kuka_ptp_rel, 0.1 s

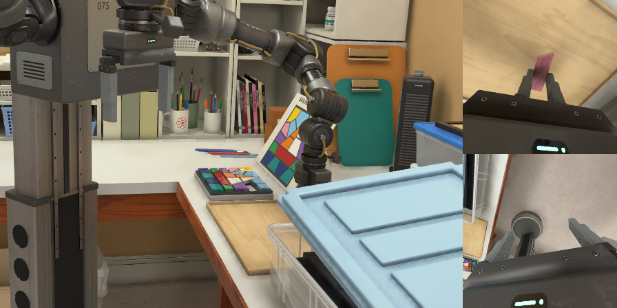R joints 134 39 -128 102 -76 30 146, 513 -348 467, 0 0 -100, 0 -100 0, 110. L joints 59 58 -90 100 -66 -20 8, 417 414 81, 1 0 -100, 88 -48 0, 27. Torso joints 878. Base. Camera 1233 -1107 673, -56 79 -25, 81 59 5

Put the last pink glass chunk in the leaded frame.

R: PTP_REL {A1 -0.05, A2 -0.01, A3 -0.05, A4 -0.13, A5 0.02, A6 0.01, A7 -0.12}
L: PTP_REL {A1 -2.55, A2 4.15, A3 0.38, A4 2.96, A5 2.24, A6 -0.81, A7 4.65}
L: GRIP(0.0)
